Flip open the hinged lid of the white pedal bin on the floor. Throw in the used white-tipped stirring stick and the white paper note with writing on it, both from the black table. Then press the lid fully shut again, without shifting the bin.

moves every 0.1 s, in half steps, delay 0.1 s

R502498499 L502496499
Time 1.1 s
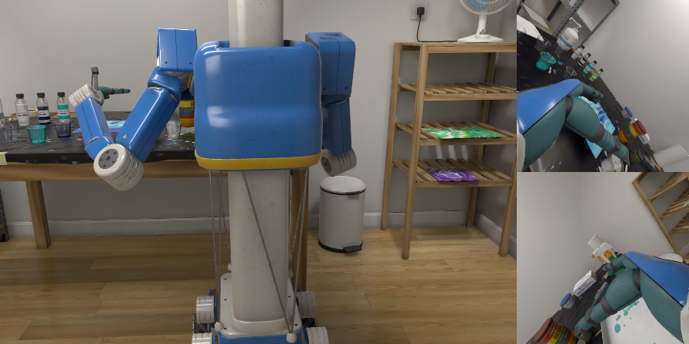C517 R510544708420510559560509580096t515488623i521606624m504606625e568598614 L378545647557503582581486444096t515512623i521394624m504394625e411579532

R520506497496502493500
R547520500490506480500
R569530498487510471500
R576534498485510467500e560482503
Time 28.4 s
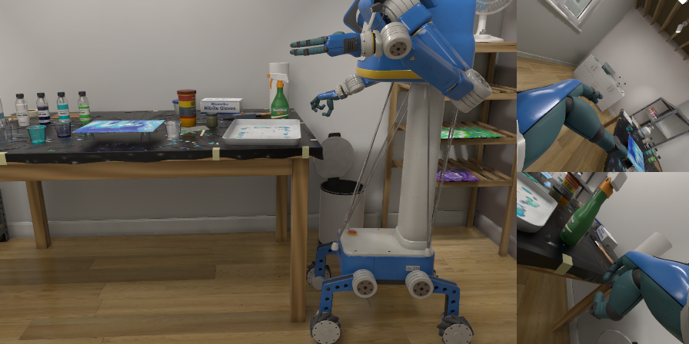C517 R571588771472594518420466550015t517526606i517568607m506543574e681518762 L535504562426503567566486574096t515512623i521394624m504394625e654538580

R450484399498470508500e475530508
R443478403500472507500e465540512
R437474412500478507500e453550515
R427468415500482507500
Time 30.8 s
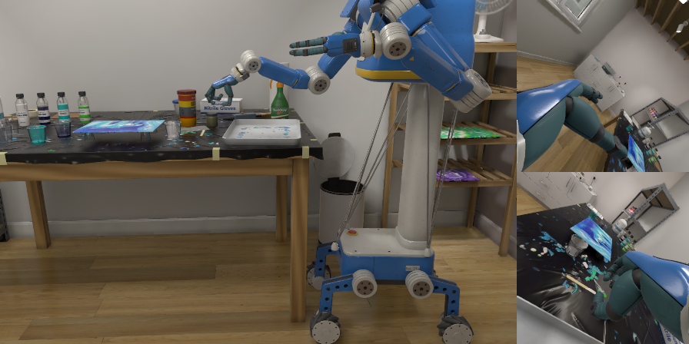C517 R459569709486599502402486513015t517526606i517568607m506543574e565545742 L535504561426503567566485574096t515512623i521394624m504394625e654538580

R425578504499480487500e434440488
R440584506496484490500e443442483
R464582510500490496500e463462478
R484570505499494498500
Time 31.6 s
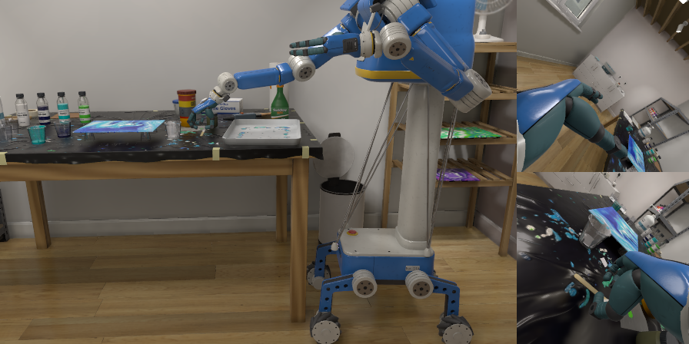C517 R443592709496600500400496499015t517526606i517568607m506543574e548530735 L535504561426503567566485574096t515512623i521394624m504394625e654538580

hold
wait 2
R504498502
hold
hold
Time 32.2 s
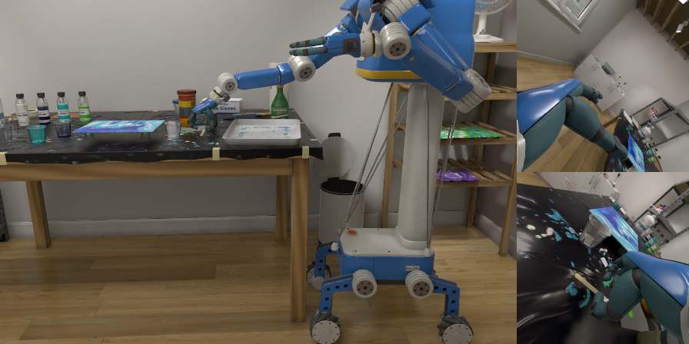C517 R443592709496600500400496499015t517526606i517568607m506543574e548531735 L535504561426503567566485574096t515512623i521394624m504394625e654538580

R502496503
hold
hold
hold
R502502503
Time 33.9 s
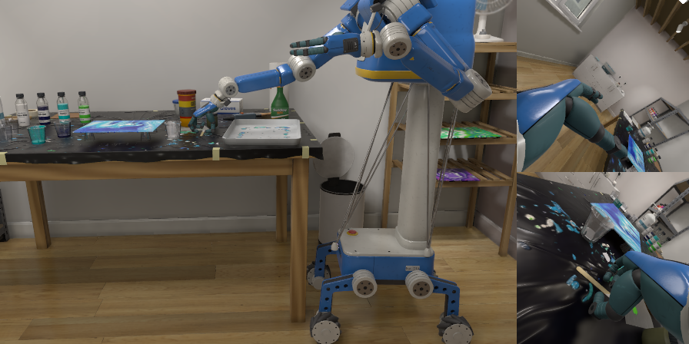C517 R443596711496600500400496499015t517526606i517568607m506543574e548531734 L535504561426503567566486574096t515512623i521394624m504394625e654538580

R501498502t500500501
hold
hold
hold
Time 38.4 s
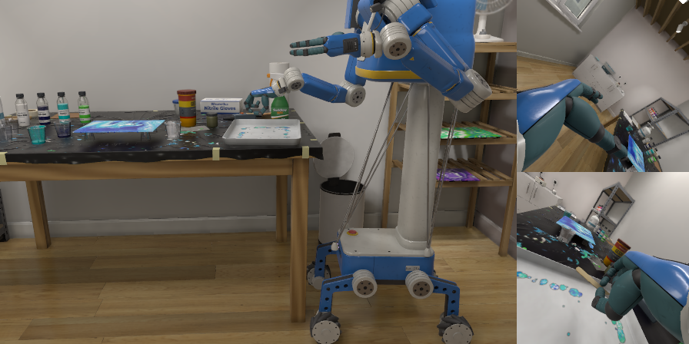C517 R498576711462592500416465541000t518534607i519554608m506545564e606560746 L535504561426503567566485574096t515512623i521394624m504394625e654538580

R605496565500510504500e617482541
R600500568499508503500e615472542
R599502571499508503500e615462542
R599504573500508500500e615452542
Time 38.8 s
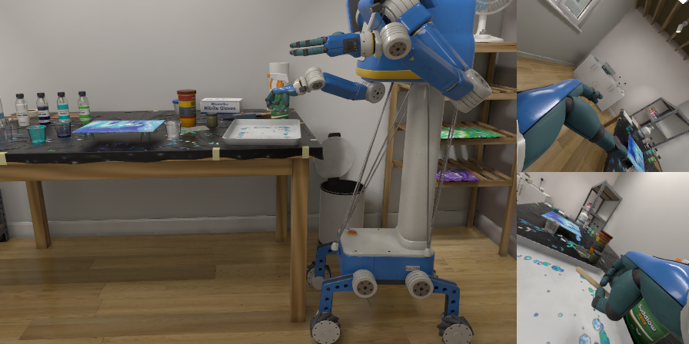C517 R519575723459591502420462546000t518534607i519554608m506545564e629557755 L535504561426503567566486574096t515512623i521394624m504394625e654538580

R597506574502508499500e612440542
R592510575502508499500e605432537
R592516578501510497500e601424532
R591520576502510496500e595420522
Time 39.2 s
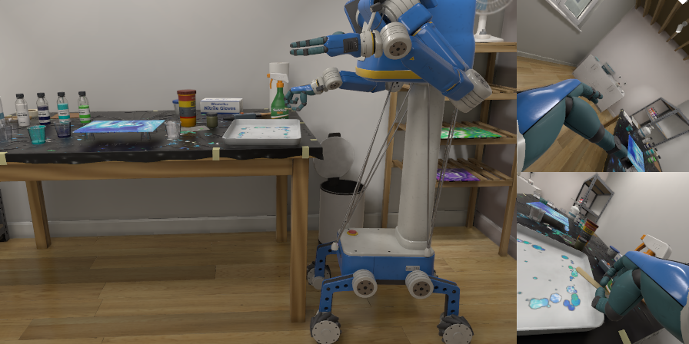C517 R538576738459591505422462550000t518534607i519554608m506545564e652545763 L535504562426503567566486574096t515512623i521394624m504394625e654538580

R588524575502510496500e587420512
R587532573504512495500e572422515
R584540573503516493500e558432507
R580548570503518493500e550446490
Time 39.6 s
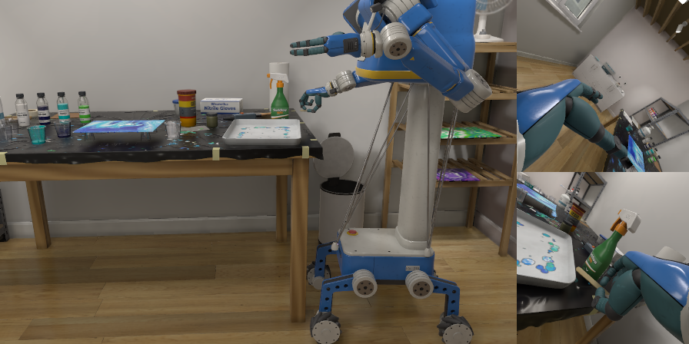C517 R557582753462592509425464556000t518534607i519554608m506545564e670529767 L535504562426503567566486574096t515512623i521394624m504394625e654539580

R578556567502520492500e544462476
R576564566504522491500e533478470
R572568564505522490500e523492469
R566572563505524490500e513506471
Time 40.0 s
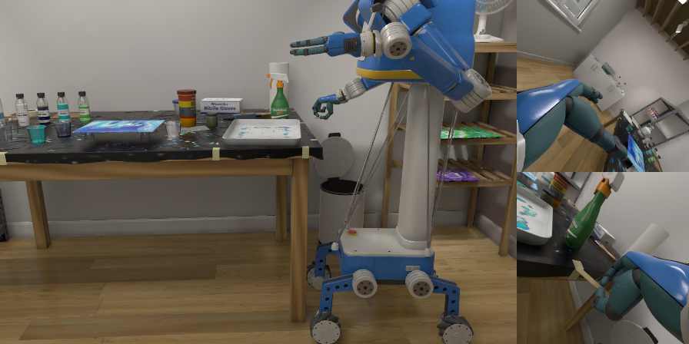C517 R573593768468594515431466565000t518534607i519554608m506545564e678520764 L535504562426503567566486574096t515512623i521394624m504394625e654538580

R560574564505524490500e505514474
R557578566504524491500e496520479
R556576569505522492500e492524484
R555574574505520492500e488524491
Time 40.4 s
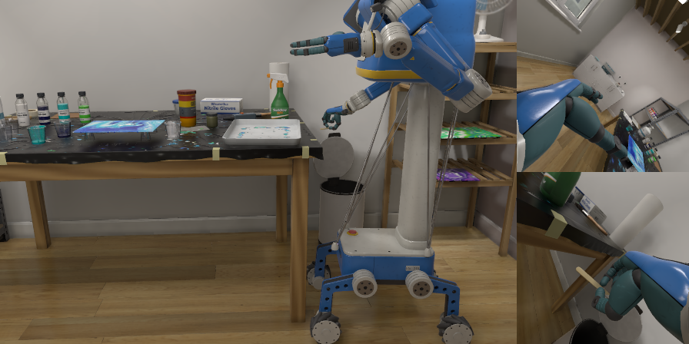C517 R586608781477595522440468574000t518534607i519554608m506545564e680522759 L535504562426503567566486574096t515512623i521394624m504394625e654538580

R551570579503518493500e483524499
R549566585501518495500e480522505
R550564589501516495500e477522512
R548560590501514495500e474522516
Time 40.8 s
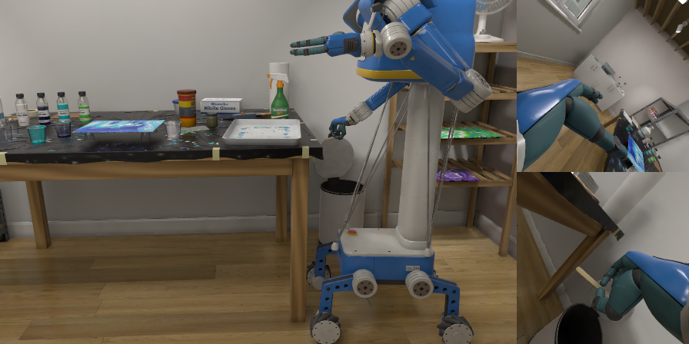C517 R596621794484595527448469580000t518534607i519554608m506545564e677527758 L535504562426503567566486574096t515512623i521394624m504394625e654538580

R545558592500514493500e469524519
R543560593499514494500t500504497i501497499e461528521
R542562592498514492500e454530524
R540568588496514490500e442538524
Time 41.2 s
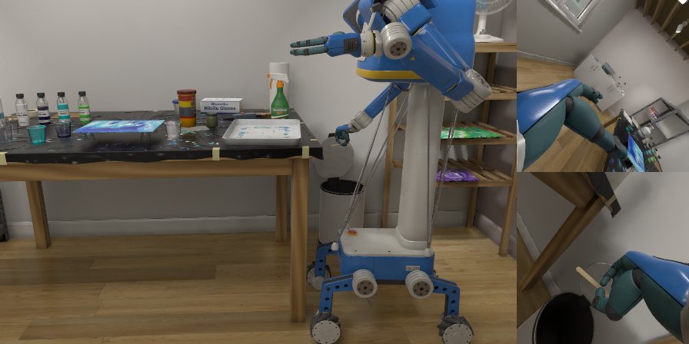C517 R607635815491596528456471585000t518534607i519554608m506545564e670532762 L535504562426503567566486574096t515512623i521394624m504394625e654539580

R534576582494516490500e427544523
R529584571491520489500e410552522
R523592561489522486500
R516586542490522483500
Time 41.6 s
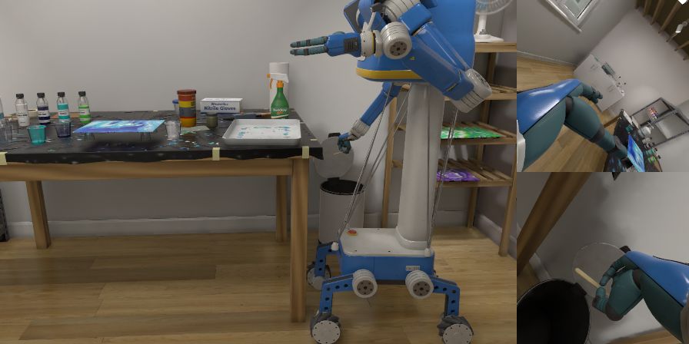C517 R614651832500597524464477590000t518535606i519555609m506545564e656541767 L535504562426503567566486574096t515512623i521394624m504394625e654538580

R506570522491518485500
R504556510492514486500
R502536503495510491500
hold
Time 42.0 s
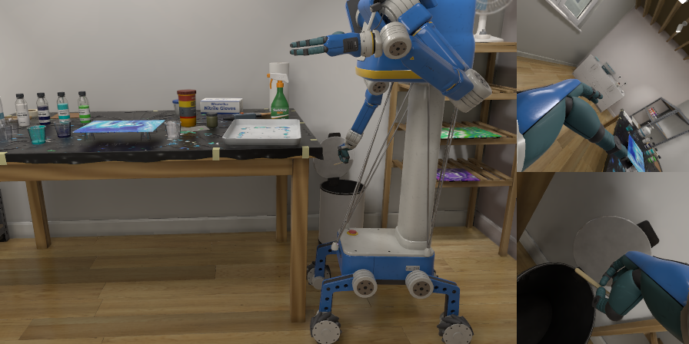C517 R616666837512598517474487596000t518535606i519555609m506545564e632551768 L535504562426503567566486574096t515512623i521394624m504394625e654538580

Rt500503499i500495497
R503498501
hold
hold
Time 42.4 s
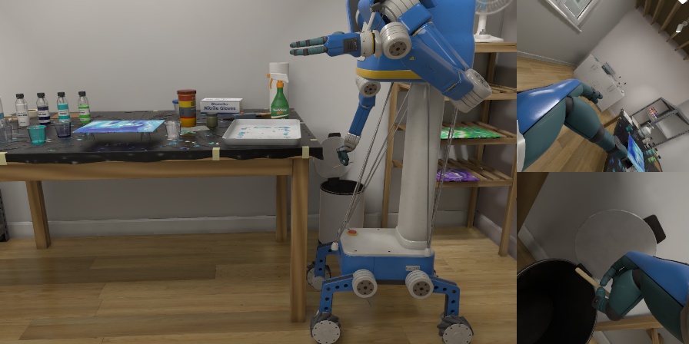C517 R617668837513598516476488596000t518535606i519555609m506545564e626552768 L535504562426503567566486574096t515512623i521394624m504394625e654538580

Ri501497499
Rt501498505i499505508m500498505
Rt500483516i498524517m499500529
Rt500463518i501543516m498529555
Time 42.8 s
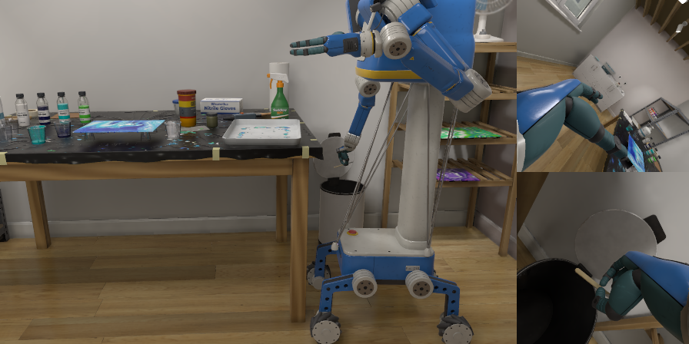C517 R617668837514598516476488596000t518535607i519555611m506544565e625552768 L535504562426503567566486574096t515512623i521394624m504394625e654538580

Rt500459511i502540507m498554552
Rt499470501i504524499m499559530
Rt497486498i503511497
Rm500517500
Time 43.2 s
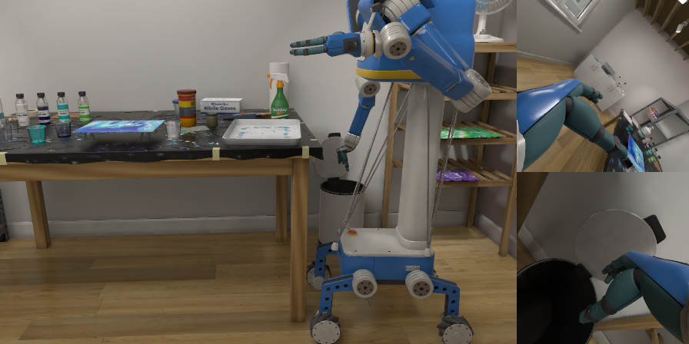C517 R617668837514598516476488596086t518493625i519600626m504589625e625552768 L535504562426503567566486574096t515512623i521394624m504394625e654538580

hold
Ri500503499
R499492498502498499500t500508501i500492500m500490500
R497474495505496497500t500511501i500489500m500488500
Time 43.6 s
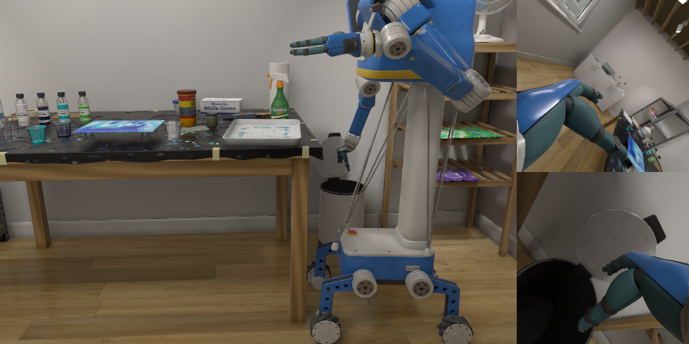C517 R617668837514598516476488596096t515488623i521603625m504606625e625552768 L535504562426503567566486574096t515512623i521394624m504394625e654538580

R496456493507494496500t500514501i500488500m500489500
R493440485510492496500t500512500i500490500m500488500
R482424471512486500500t500511500i500495500m500489500
R471414452511480503500t500505500i500496500m500495500
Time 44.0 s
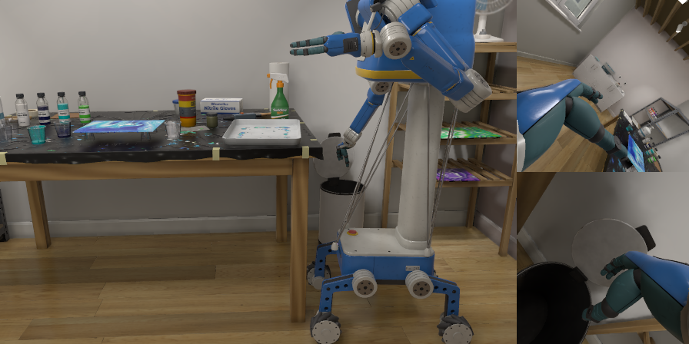C517 R616661836515597521472484595072t515503625i521589626m504591626e641549767 L535504562426503567566486574096t515512623i521394624m504394625e654538580

R459412436509476506500t500504500i500496500m500496500
R453420423505474509500t500503500i500498500m500499500
R449428416502474511500t499500500
R448432415498474513500t500502500i500498500m500499500
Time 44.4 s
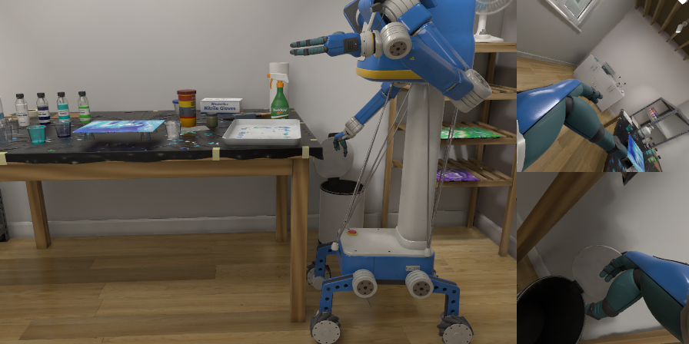C517 R609644825509596528459478589059t515510625i521584626m504584626e661540763 L535504562426503567566486574096t515512623i521394624m504394625e654538580

R447436413498474515500t500501500i500499500e547466485
R449438412498474515500t500503500i500499500e541468487
R451436415497476514500t500500499e535470488
R454434413496476512500t500499500e535470488
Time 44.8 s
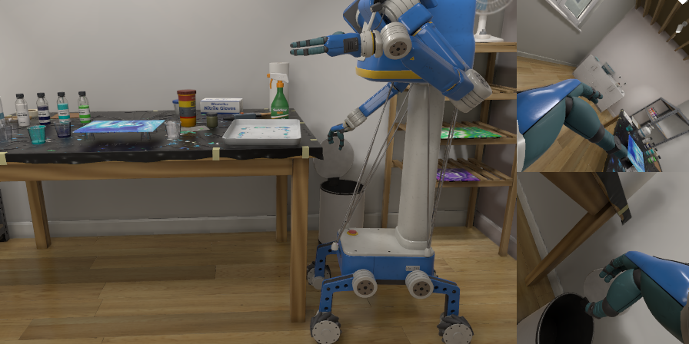C517 R598631808495596528447474581057t515511625i521583626m504583626e671533760 L535504562426503567566486574096t515512623i521394624m504394625e654538580

R456430417497476511500t500499500e533468492
R458428416497476511500e529468494
R459424417499476510500e526468496
R460424419499478510500e522472498
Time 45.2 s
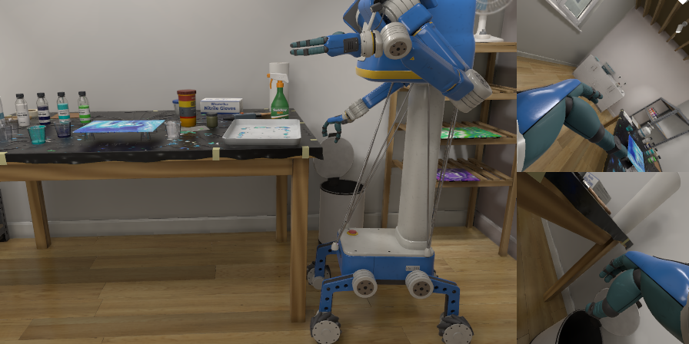C517 R589617790484596524436471571058t515511624i521583626m504583626e678527758 L535504562426503567566486574096t515512623i521394624m504394625e654538580

R458424420499478510500e517474501
R458424420499478510500e513476506
R457426421498476508500
R452428421498476508500
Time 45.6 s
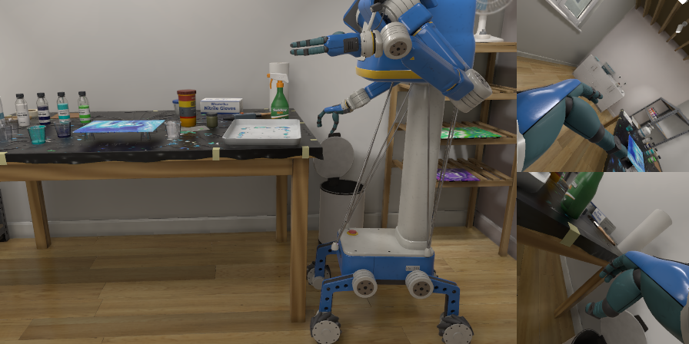C517 R580602774474594521428467561058t515511624i521583626m504583626e681521758 L535504562426503567566486574096t515512623i521394624m504394625e654538580

R446430423496476509500
R440436424496476509500e479512527
R434444423494476509500e465524535
R428450424494476509500e452536536
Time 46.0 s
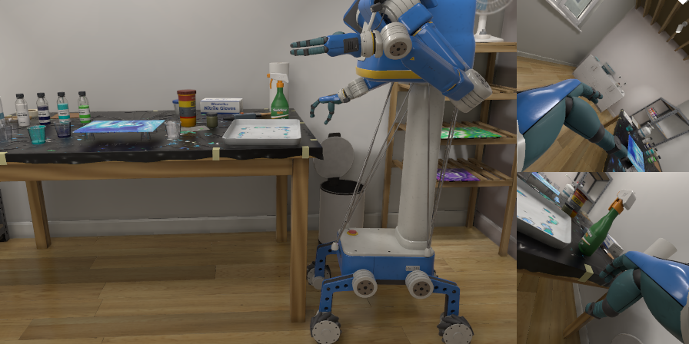C517 R571590759467593515422464551058t515511624i521583626m504583626e680521761 L535504562426503567566486574096t515512623i521394624m504394625e654538580

R422456426493476507500
R417460426494476506500
R414466428493476504500
R412470429494478501500
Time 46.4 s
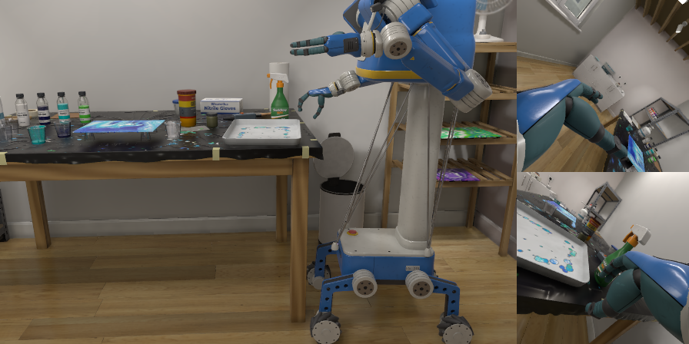C517 R554579742460591504416461537058t515511624i521583626m504583626e668530768 L535504562426503567566486574096t515512623i521394624m504394625e654538580

R409474431494480501500e386566520
R408476430495482499500e378562511
R406476431496482498500e371558499
R406476431497484495500e368552487
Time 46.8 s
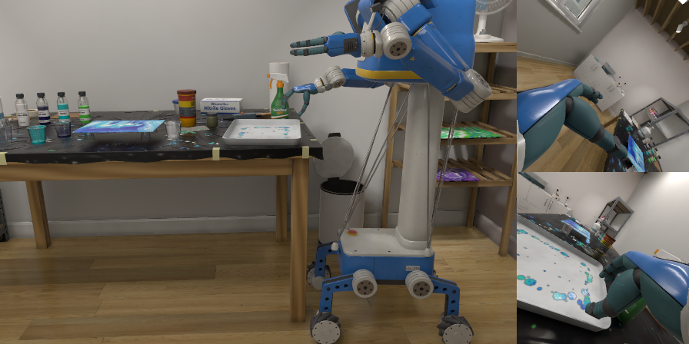C517 R538575729459591496412461527058t515511624i521583626m504583626e646544771 L535504562426503567566486574096t515512623i521394624m504394625e654539580

R406476431499484494500e363546478
R404476432500486493500e360534471
R404478432502488492500e360524463
R404476432501488490500
